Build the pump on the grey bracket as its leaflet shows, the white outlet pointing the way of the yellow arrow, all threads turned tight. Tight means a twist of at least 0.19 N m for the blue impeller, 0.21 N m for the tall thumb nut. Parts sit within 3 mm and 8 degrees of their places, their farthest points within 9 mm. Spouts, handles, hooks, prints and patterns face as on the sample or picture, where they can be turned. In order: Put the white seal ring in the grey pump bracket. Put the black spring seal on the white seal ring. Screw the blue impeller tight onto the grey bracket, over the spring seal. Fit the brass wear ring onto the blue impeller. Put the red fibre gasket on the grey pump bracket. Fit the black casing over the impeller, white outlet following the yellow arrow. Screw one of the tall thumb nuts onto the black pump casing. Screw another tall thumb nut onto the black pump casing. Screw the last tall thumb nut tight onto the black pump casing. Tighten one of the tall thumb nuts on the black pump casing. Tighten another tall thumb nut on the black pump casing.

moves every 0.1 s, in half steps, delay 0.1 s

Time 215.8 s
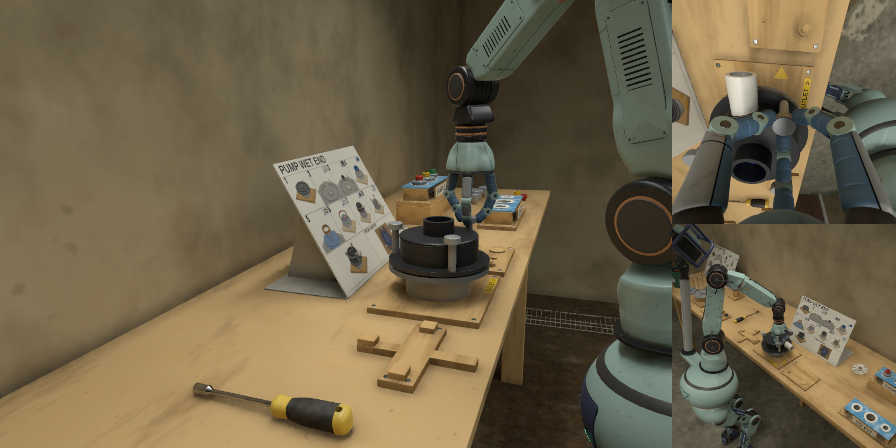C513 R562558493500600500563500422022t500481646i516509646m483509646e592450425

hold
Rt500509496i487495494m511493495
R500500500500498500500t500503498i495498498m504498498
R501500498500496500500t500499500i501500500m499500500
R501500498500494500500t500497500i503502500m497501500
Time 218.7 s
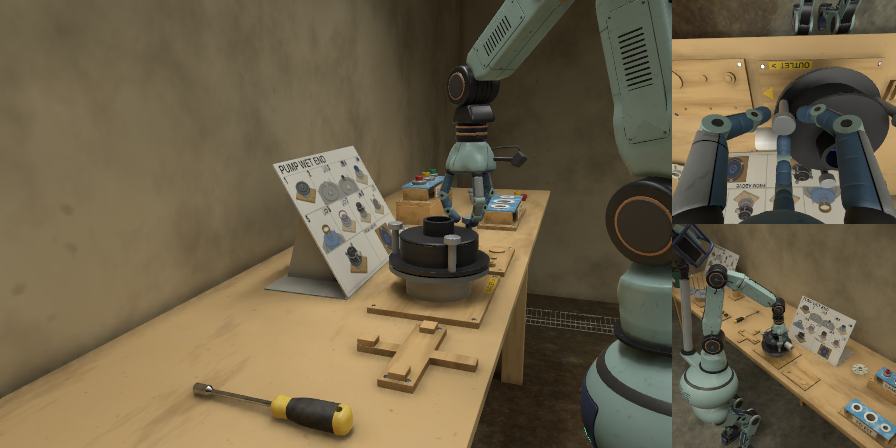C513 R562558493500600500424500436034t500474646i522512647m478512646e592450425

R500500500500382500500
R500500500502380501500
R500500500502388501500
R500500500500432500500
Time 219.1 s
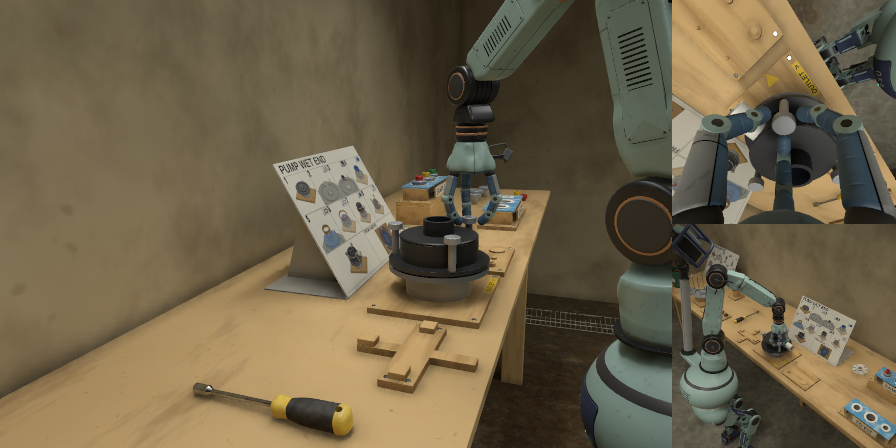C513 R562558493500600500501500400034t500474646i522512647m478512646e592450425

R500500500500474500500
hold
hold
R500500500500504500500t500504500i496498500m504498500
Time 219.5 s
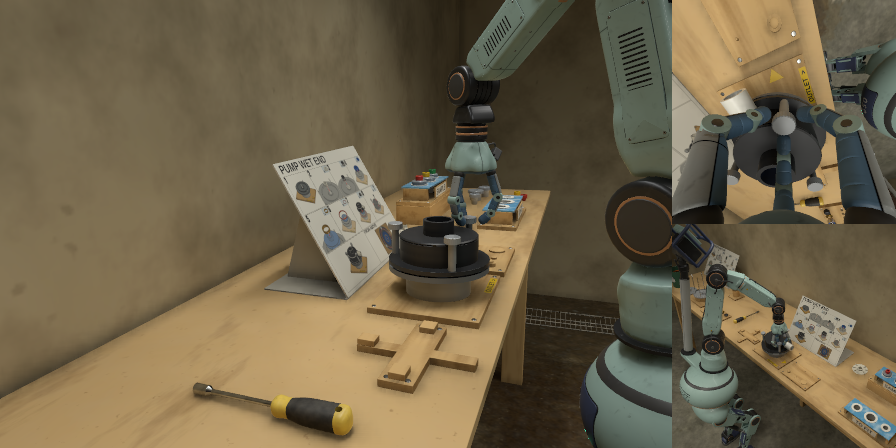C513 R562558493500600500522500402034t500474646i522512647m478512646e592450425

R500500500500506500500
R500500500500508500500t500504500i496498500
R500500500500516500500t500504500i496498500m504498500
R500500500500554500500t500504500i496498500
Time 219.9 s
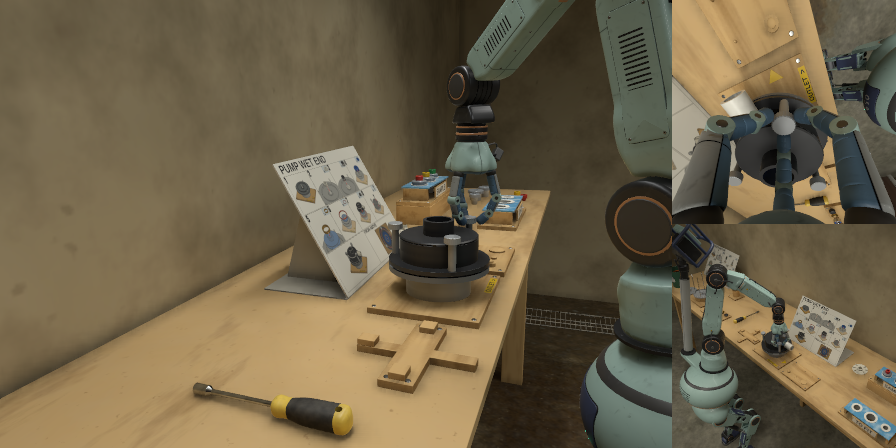C513 R562558493500600500517500401027t500478646i519510647m482510646e592450425

R500500500500596500500t500501500i498499499m501500500
R500500500500614500500t500504498i492496496m506496497
R500500500498620499500t500509496i486493493m512492493
R500500500498620499500t500512494i483492491m515489491
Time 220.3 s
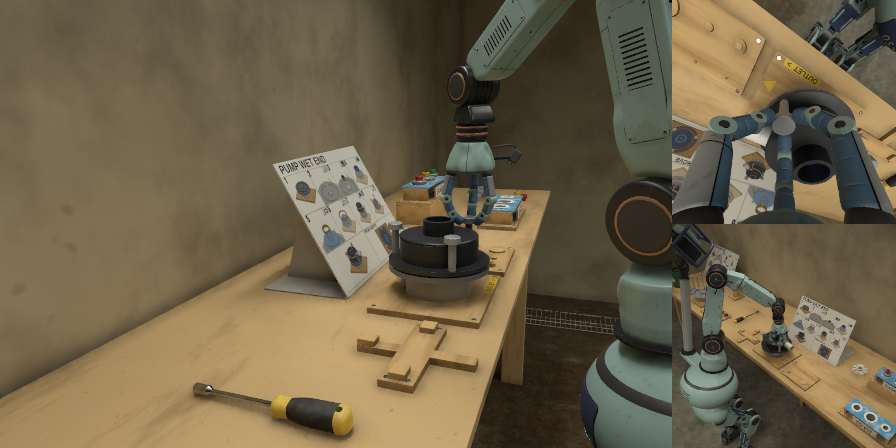C513 R562558493500600500450500413023t500480646i517509646m483511646e592450425

R500498500500622500500i484493492
R500498500500620500500
R500498500499620502500
R500498500499620502500
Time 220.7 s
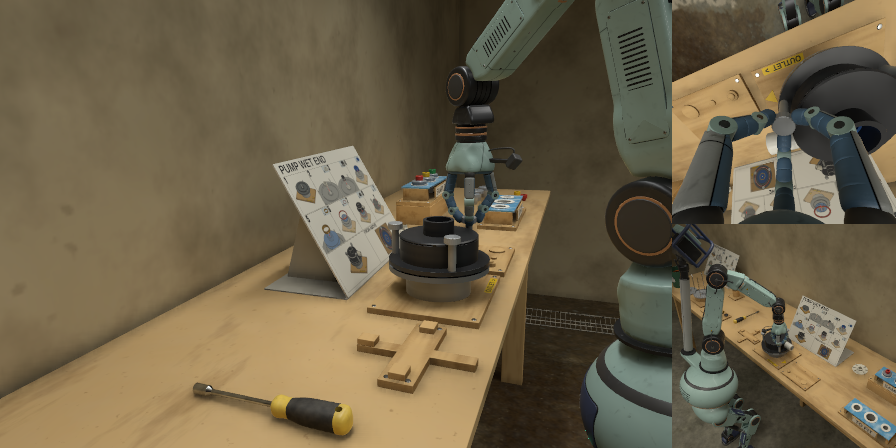C513 R562558493500600500401500485022t500481646i516509646m484510646e592450425

R500498500500622500500
R500498500500620500500
R500498500500622500500
R500498500499622502500
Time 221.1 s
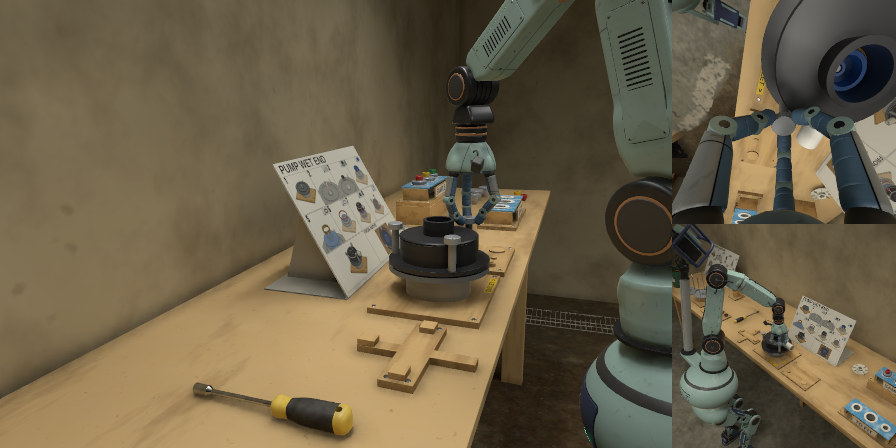C513 R562558493500600500427500569022t500481646i516509646m484510646e592450425

R500498500499620502500
R502498501500620500500
R500498500498620499500
R500498500499622502500
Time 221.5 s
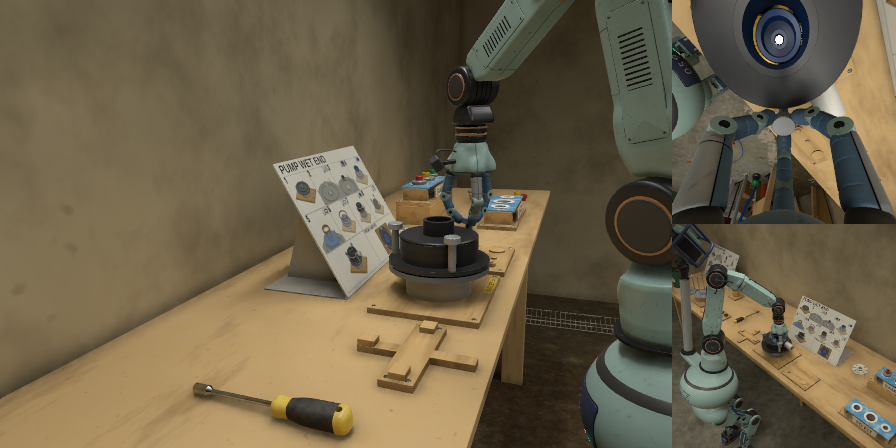C513 R562558493500600500508500600022t500481646i516509646m484510646e592450425

R500498500499622502500
R501496498500618500500
R500498500500622500500
R500498500500620500500
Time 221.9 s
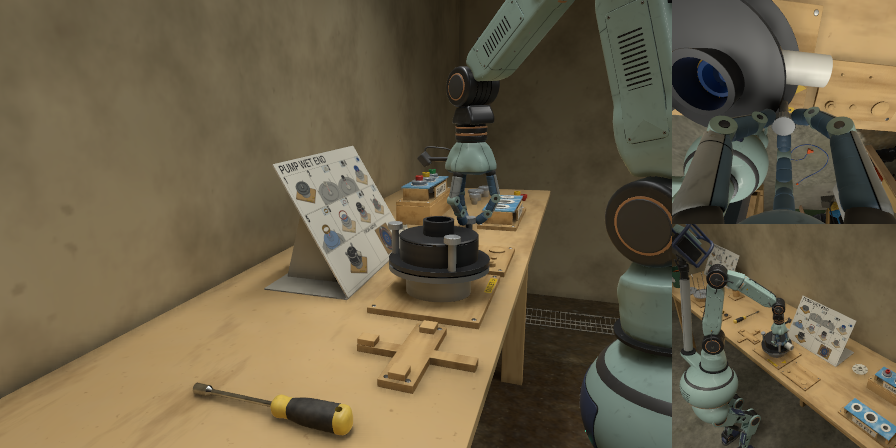C513 R562558493500600500583500555022t500481646i516509646m484510646e592450425

R501496498500620500500
R500498500500620500500
R500498500499618502500
R500496500499620502500i485494492m514489492
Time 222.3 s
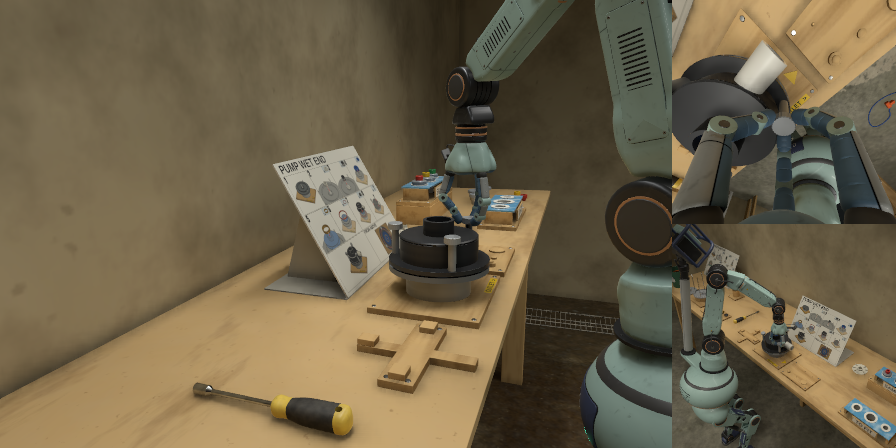C513 R562558493500600500595500469022t500481646i516509646m484510646e592450425

R500496500500614500500
R498496499500572500500
R498496499500526500500
hold
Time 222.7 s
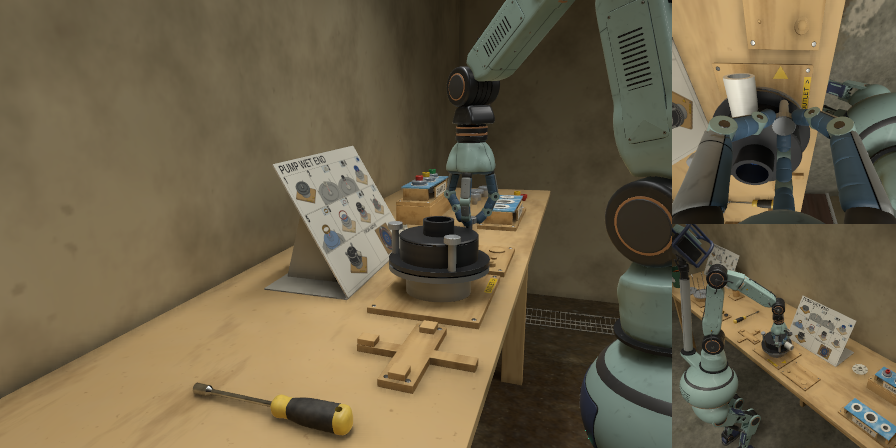C513 R562558493500600500557500418022t500481646i516509646m483509646e592450425

hold
R500498500500498500500t500508496i489495494m511492494
R500498500500496500500t500503499i496498498m504497498
R500498500500492500500t500499500i501501500m499501500
R500498500500484500500t500497500i503502500m497502500
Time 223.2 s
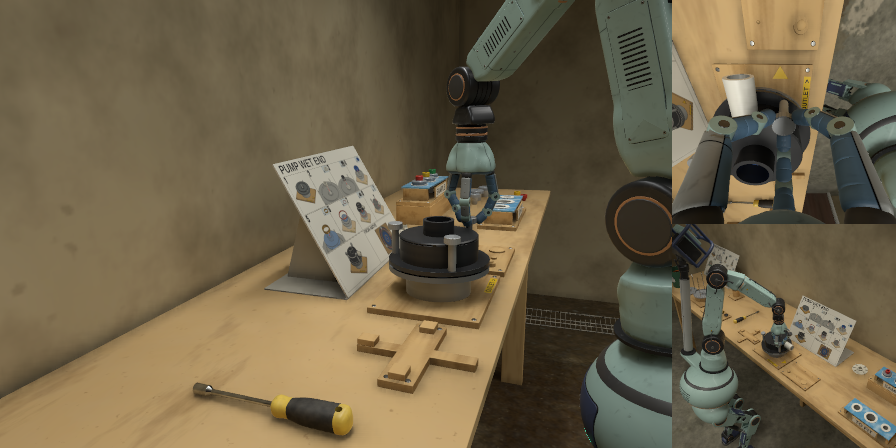C513 R562558493500600500558500418022t500480646i516509646m483509646e592450425

R500500500500446500500t500496500i503502500m497502500
R500500500500404500500
R500500500500384500500i503501500m498501500
R500500500500380500500t500499500
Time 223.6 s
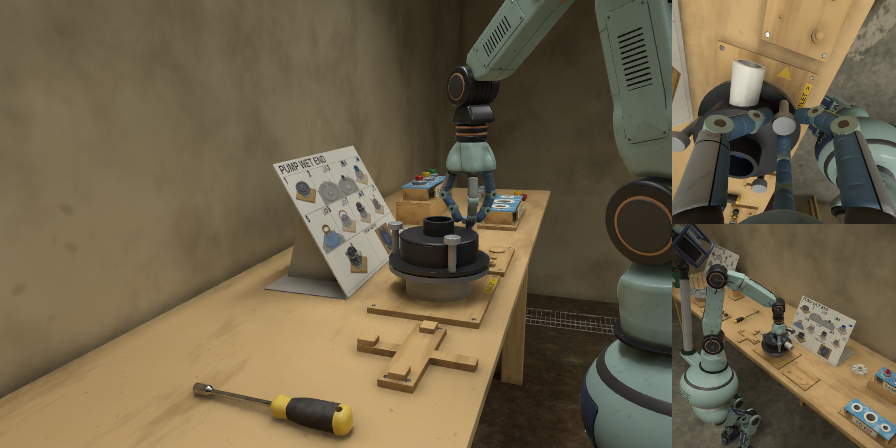C513 R562558493500600500585500448030t500476646i519512646m480511646e592450425

R500500500500378500500i502501500m499501500
R500500500502380501500t500499500
R500502500502382501500
R500500500500380500500
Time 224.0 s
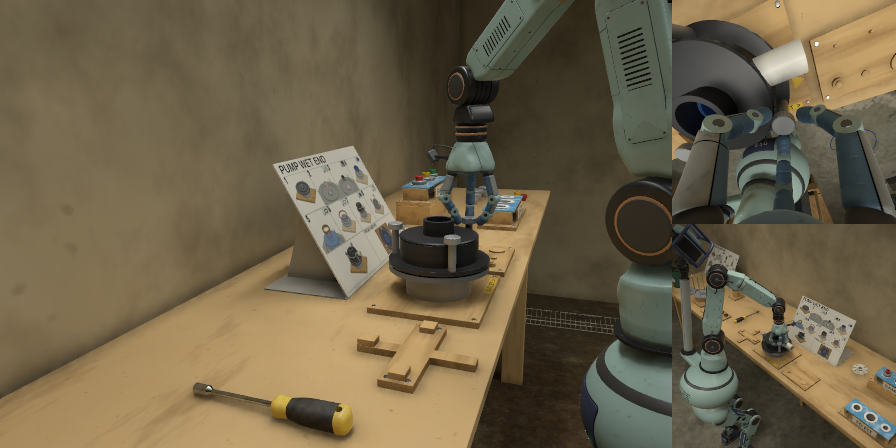C513 R562558493500600500594500534033t500475646i522512646m479512646e592450425

R500500500500380500500
R500500500500380500500
R500500500501380498500
R500500500501380498500
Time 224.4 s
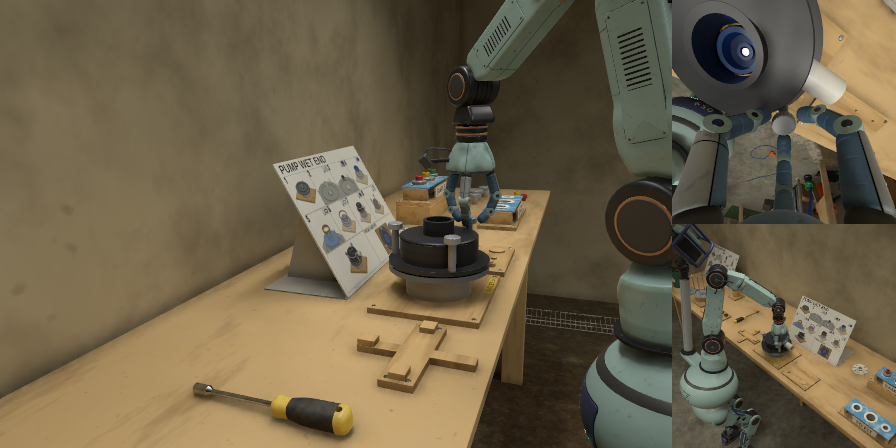C513 R562558493500600500532500595034t500475646i522513646m478513646e592450425

R500500500500378500500
R500500500500378500500
R500500500500382500500
R500500500500382500500
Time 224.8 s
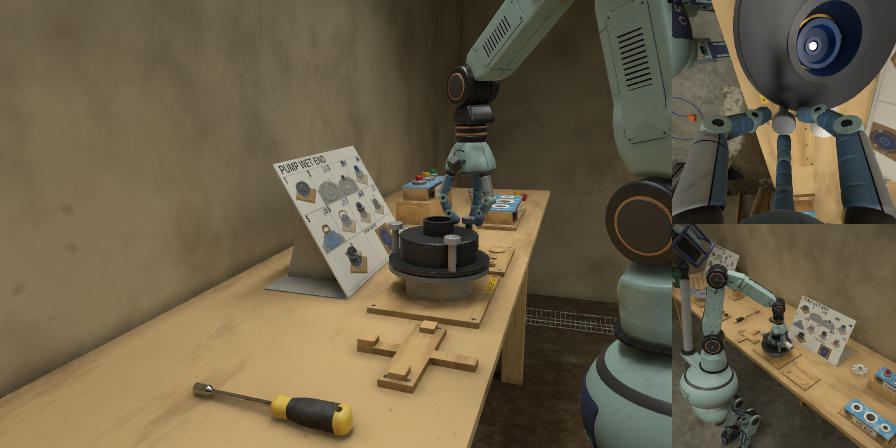C513 R562558493500600500445500584034t500475646i522513646m478513646e592450425

R500500500500380500500
R500500500500380500500
R500500500500380500500
R500500500502380501500
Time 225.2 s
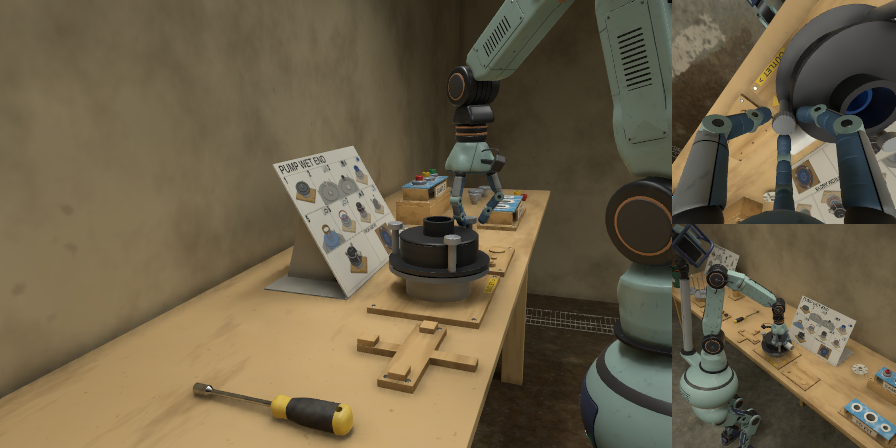C513 R562558493500600500401500510034t500475646i522513646m478513646e592450425

R500500500503380499500
R500500500501380498500
R500500500500378500500
R500500500500380500500
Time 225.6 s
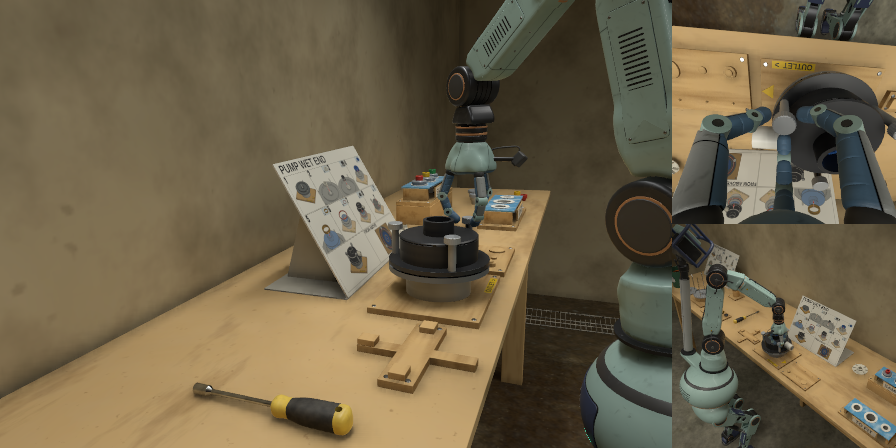C513 R562558493500600500430500429034t500475646i522513646m478513646e592450425

R500500500500380500500
R500500500500388500500
R500500500502428501500
R500500500502476501500
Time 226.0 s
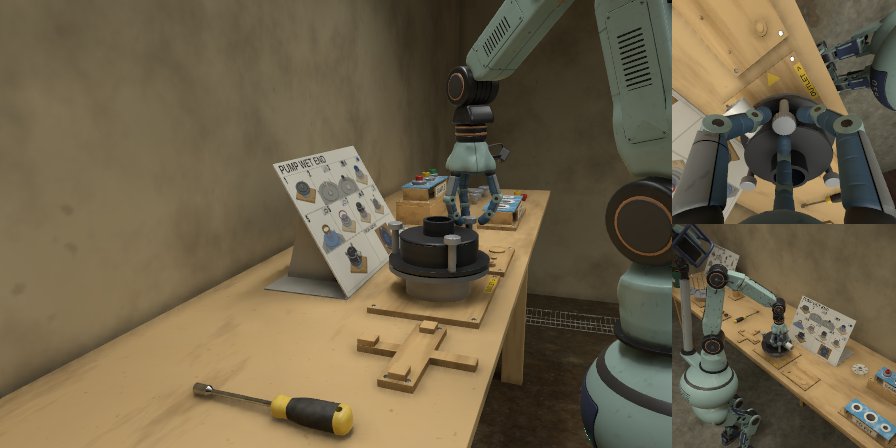C513 R562558493500600499511499401034t500475646i522513646m478513646e592450425

R501500498500496500500
hold
R500500500t500504500i496498500m504498500
R500500500500504500500
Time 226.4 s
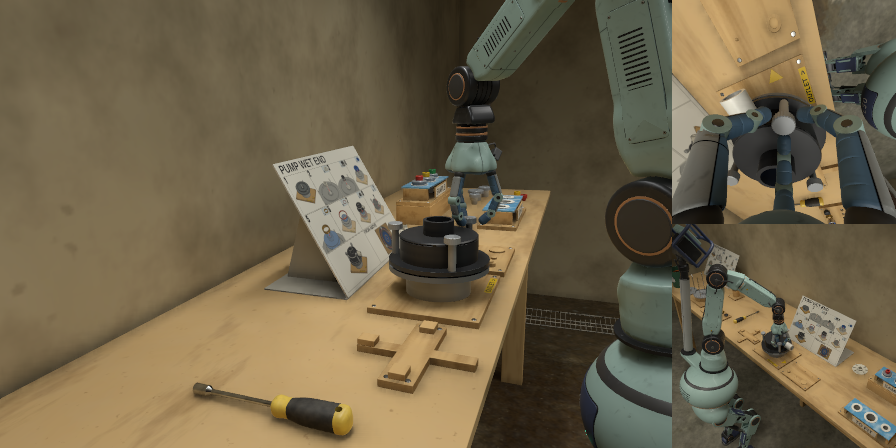C513 R562558493500600500522500402034t500475646i522513646m478513646e592450425

R500500500500506500500
R500500500500506500500t500504500i496498500m504498500
R500500500500514500500i496498500m504498500
R500500500500554500500t500499500i496498500m499500500
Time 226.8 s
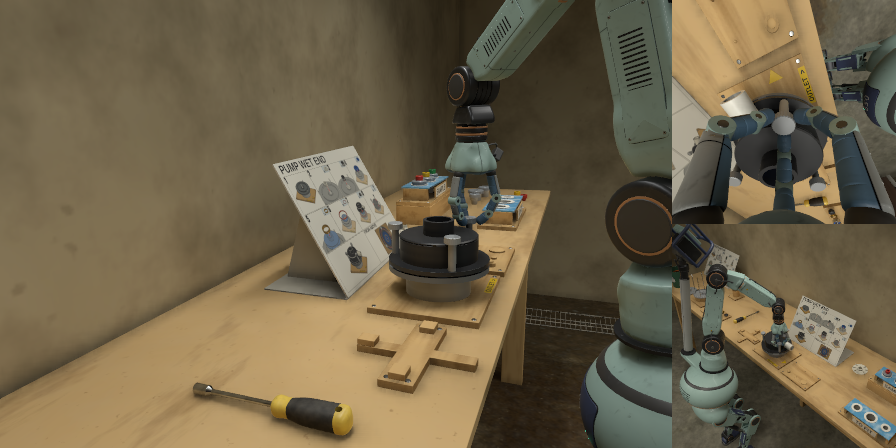C513 R562558493500600500517500402025t500479646i518510647m482511647e592450425

R500500500500598500500t500503498i495497497m505496497
R500500500500616500500t500509496i489494494m511492494
R499500502500620500500t500513494i484492491m516489491
R499500502500620500500t500512495i485493492
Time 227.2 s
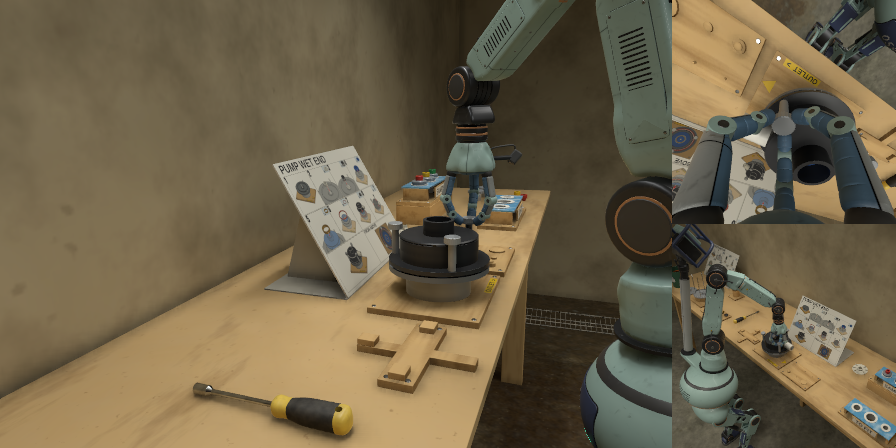C513 R562558493500600500450500414022t500480646i517509646m483510646e592450425

R500498500499622502500i484493492
R500498500499622502500
R500498500498622499500
R500498500498618499500
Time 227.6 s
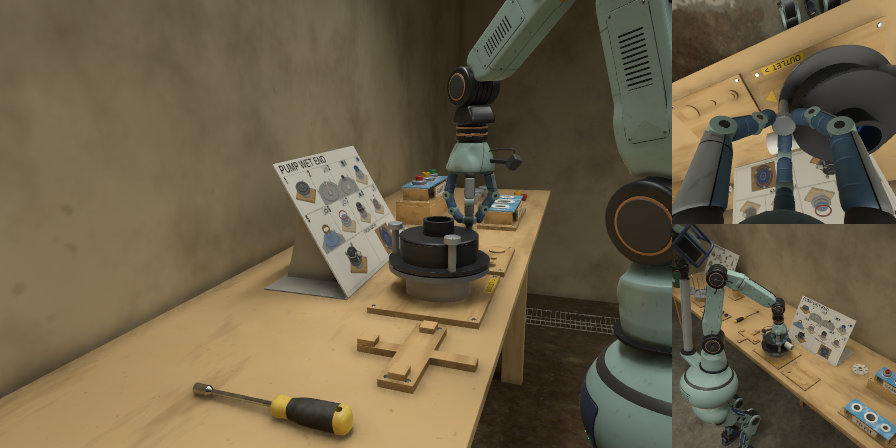C513 R562558493500600500401500486022t500481646i516509646m484510646e592450425

R500498500500620500500
R500498500500622500500
R500498500499622502500
R502498501499620502500
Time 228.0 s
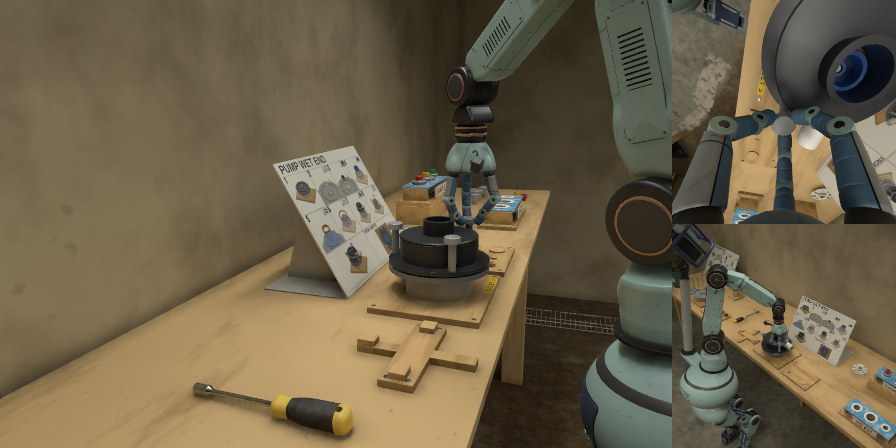C513 R562558493500600500427500569022t500481646i516509646m484510646e592450425

R502498501500622500500
R500498500500620500500
R500498500500618500500i484494491m514489491
R500498500500622500500
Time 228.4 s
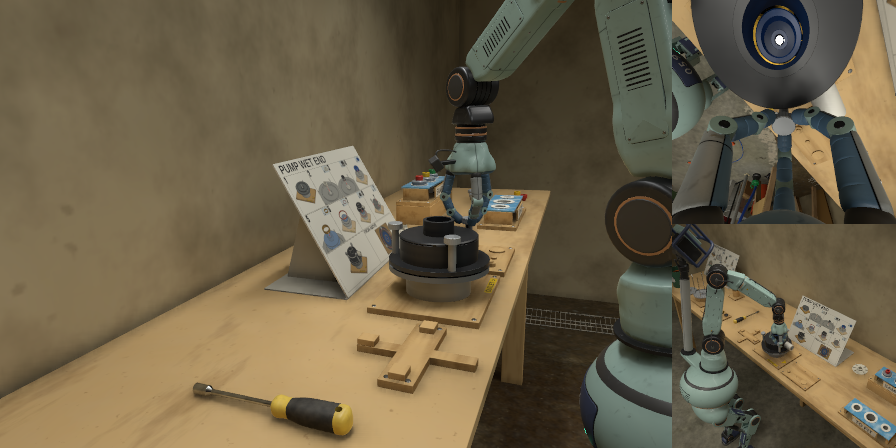C513 R562558493500600500497500600022t500481646i516509646m484510646e592450425

R500498500500622500500
R502498501499620502500
R503498499499618502500
R501498498500620500500
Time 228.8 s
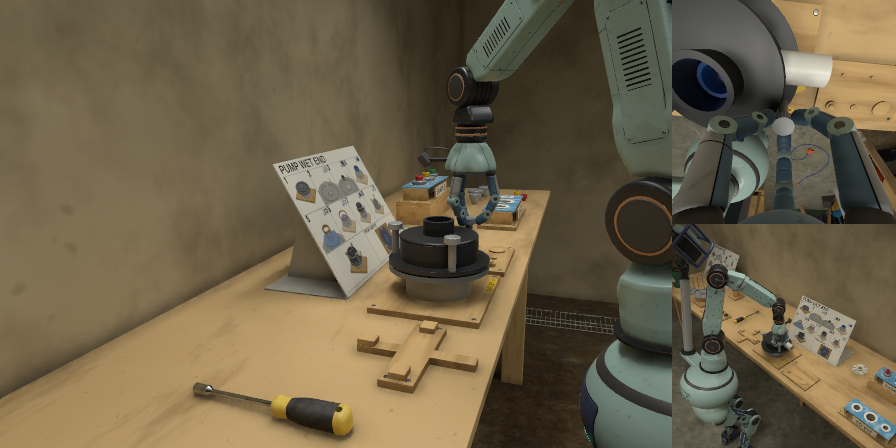C513 R562558493500600500583500556022t500481646i516509646m483510646e592450425

R501498498500622500500
R501498498500620500500
R500498500500620500500
R500498500500620500500
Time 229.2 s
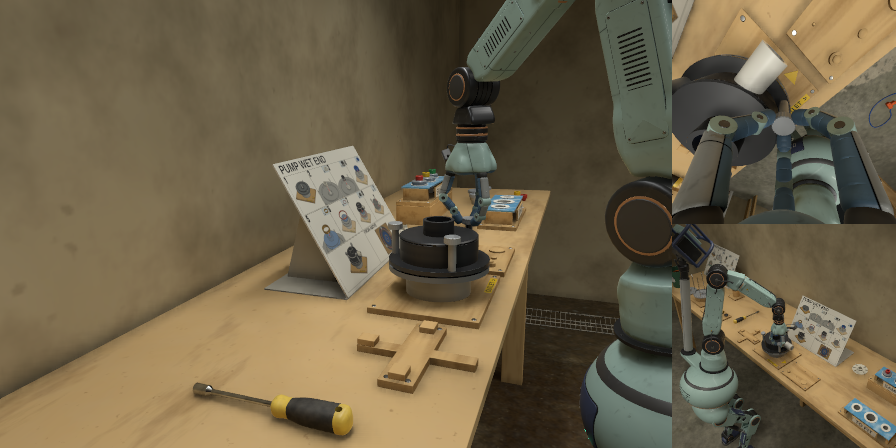C513 R562558493500600500595500469022t500481646i516509646m483510646e592450425

R498498499500612500500
R498498499500570500500
R500498500500526500500
hold
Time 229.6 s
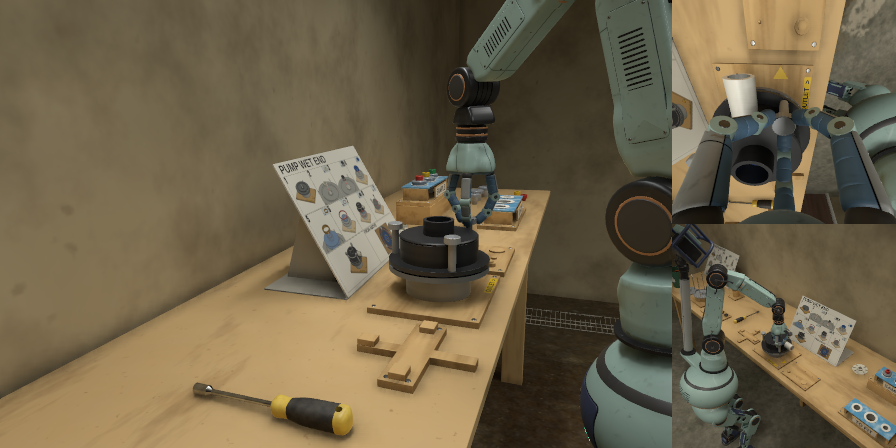C513 R562558493500600500557500418022t500481646i516509646m483510646e592450425

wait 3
R498496499
hold
hold
Rt500506498i492497497m507494497
R498496499500496500500t500499500i499500500m501500500
R498498499500494500500t500498500i502501500m498501500
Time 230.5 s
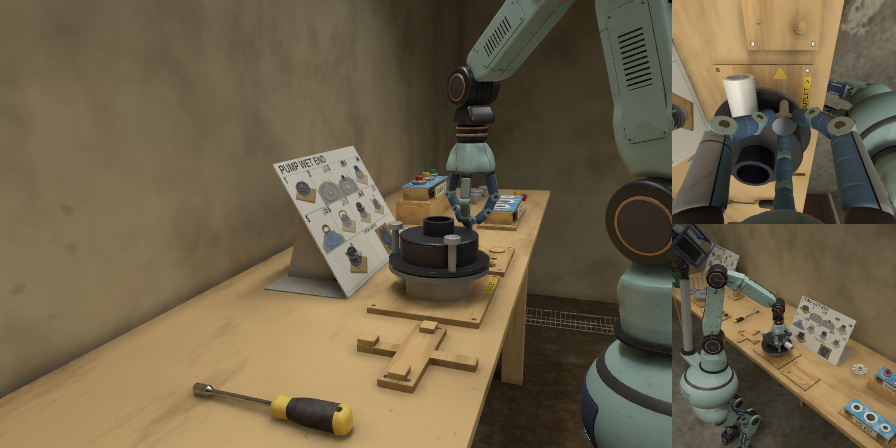C513 R562558493500600500558500418023t500481646i516510646m483510646e592450425

R500500500500484500500t500496500i503502500m497502500
R500500500500444500500i502501499
R500500500500404500500t500498500m498501500
R500500500500386500500t500499500i502501500m498501500
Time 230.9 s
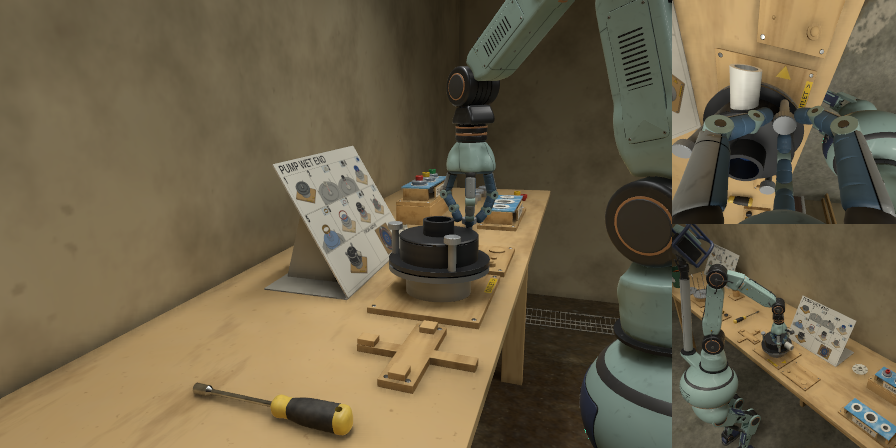C513 R562558493500600500579500439030t500477646i519511646m480512646e592450425

R500500500501380498500t500499500
R500500500501380498500
R500500500500378500500t500499500i502501500m499500500
R500500500500382500500
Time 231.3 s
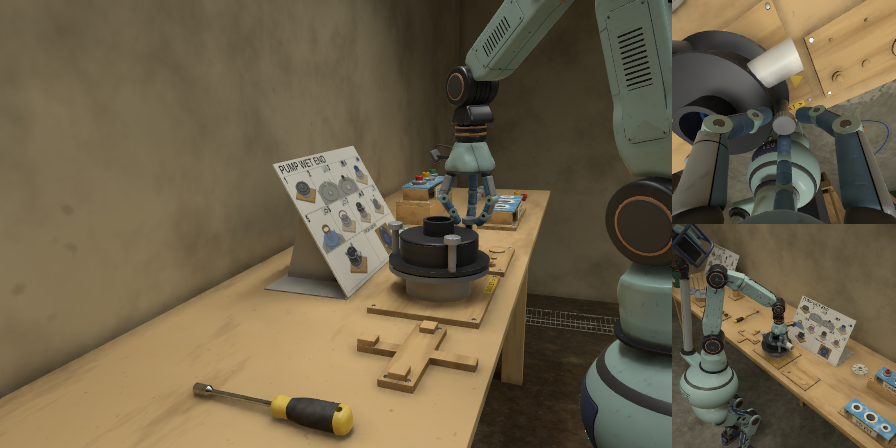C513 R562558493500600500597500524033t500476646i521512646m479513646e592450425

R500500500500382500500
R500500500500382500500
R500500500500380500500
R500500500500378500500
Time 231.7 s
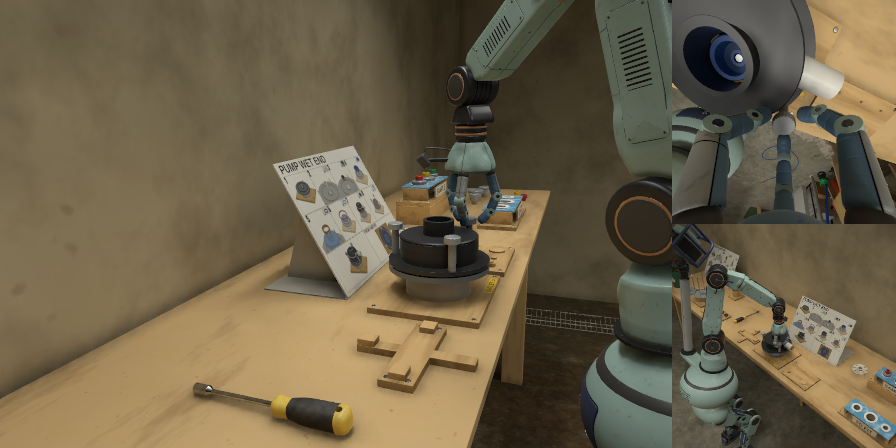C513 R562558493500600500543500590034t500475646i522513646m478512646e592450425

R500500500500380500500
R502500501500378500500
R500500500500380500500
R500500500500380500500
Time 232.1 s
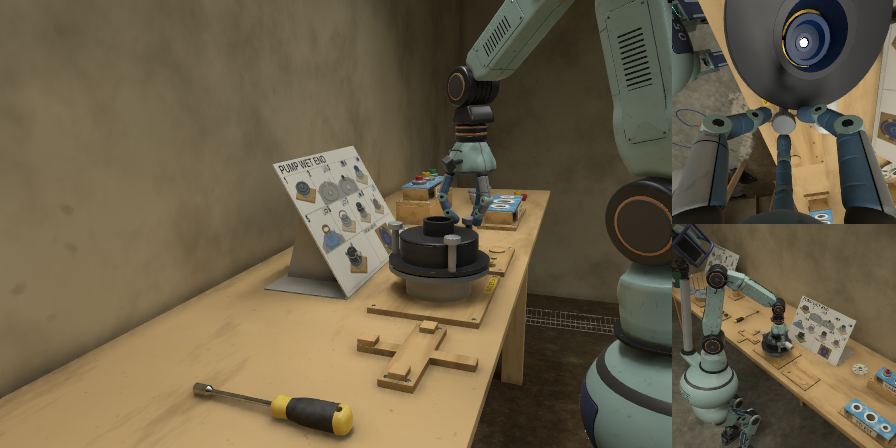C513 R562558493500600500456500590034t500475646i522513646m478512646e592450425

R500500500500380500500
R500500500503380499500
R500500500503380499500
R500500500500382500500
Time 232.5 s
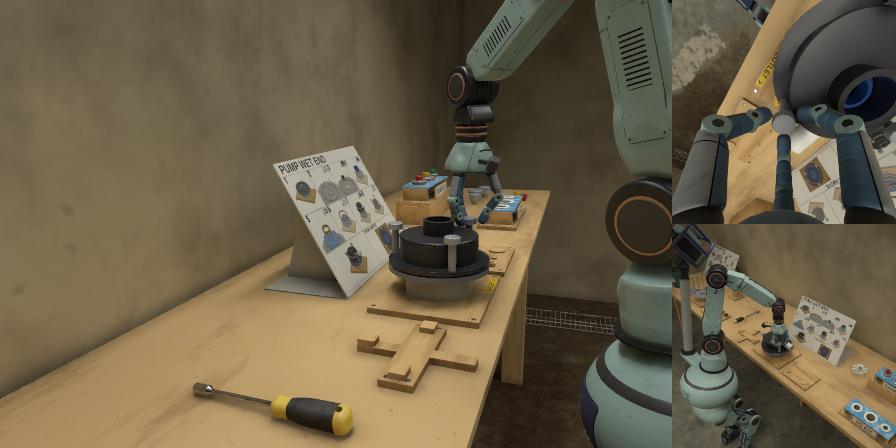C513 R562558493500600500402500521034t500475646i522513646m478512646e592450425

R500500500500380500500
R500500500500380500500
R500500500501380498500
R500500500501378498500
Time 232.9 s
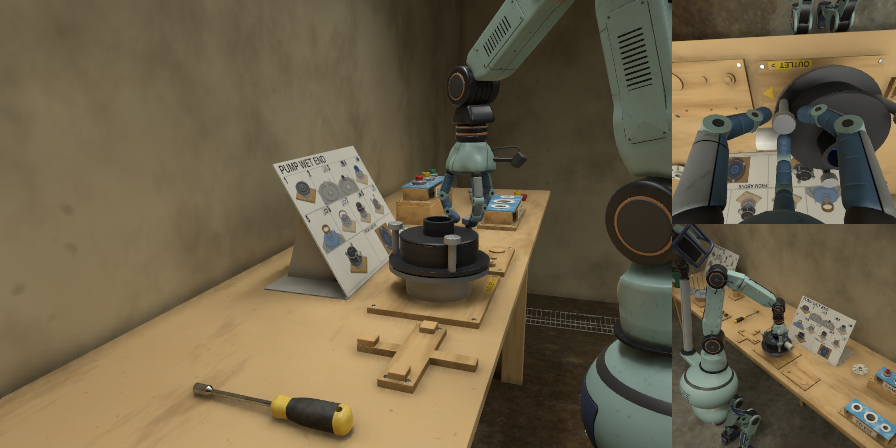C513 R562558493500600500422500438034t500475646i522513646m478512646e592450425

R500500500500380500500
R500500500500382500500
R500500500502390501500
R500500500502430501500
